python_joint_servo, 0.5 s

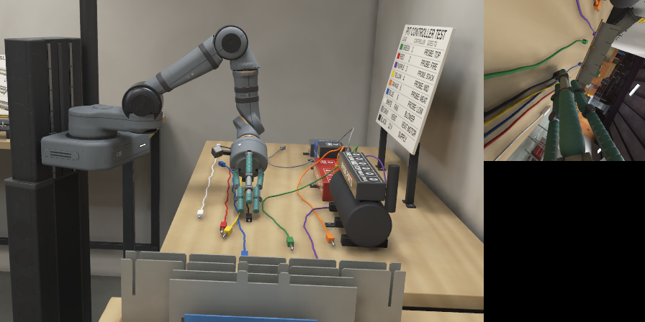R joints -3 -21 47 127 -103 71 4, 574 -112 896, 30 -81 -50, 90 7 44, 28. Torso joints 725. Base. Camera 1033 -1457 1347, -33 92 -23, 94 34 3
arm.servo_j([-0.053, -0.365, 0.822, 2.220, -1.798, 1.238, 0.073])
arm.gripper.move(0.028)
torso.move(0.725)
base.move(0.000, 0.000, 0.000)

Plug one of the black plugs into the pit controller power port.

arm.servo_j([-0.037, -0.372, 0.871, 2.207, -1.829, 1.232, 0.117])
